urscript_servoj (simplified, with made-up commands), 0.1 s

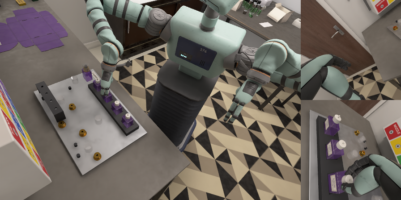R joints 88 93 -84 133 82 -67 71, 444 -272 90, -12 -14 -98, 95 28 -15, 14, tips 13 27 104, 20 53 105, 6 54 105. L joints 98 92 -45 134 127 -110 104, 413 227 311, 0 0 -100, -100 0 0, 81, tips 13 10 103, 18 -89 104, 3 -90 105. Torso joints 184. Base. Camera 905 119 784, -60 -22 -77, -49 86 14
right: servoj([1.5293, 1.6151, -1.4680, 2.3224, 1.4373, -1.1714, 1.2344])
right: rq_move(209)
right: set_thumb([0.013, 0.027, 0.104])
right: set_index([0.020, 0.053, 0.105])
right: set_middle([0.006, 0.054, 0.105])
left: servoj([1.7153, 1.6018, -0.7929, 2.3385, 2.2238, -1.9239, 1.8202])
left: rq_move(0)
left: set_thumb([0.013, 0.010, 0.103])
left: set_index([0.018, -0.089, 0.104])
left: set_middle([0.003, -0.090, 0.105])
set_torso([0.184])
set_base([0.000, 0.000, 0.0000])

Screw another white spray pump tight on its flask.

right: servoj([1.5908, 1.5068, -1.5110, 2.3319, 1.4901, -1.5322, 1.9225])
right: rq_move(255)
right: set_thumb([0.014, 0.038, 0.100])
right: set_index([0.019, 0.048, 0.103])
right: set_middle([0.005, 0.049, 0.103])
left: servoj([1.7059, 1.6017, -0.7936, 2.3414, 2.2142, -1.9165, 1.8176])
set_torso([0.186])
set_base([0.000, 0.000, 0.0002])
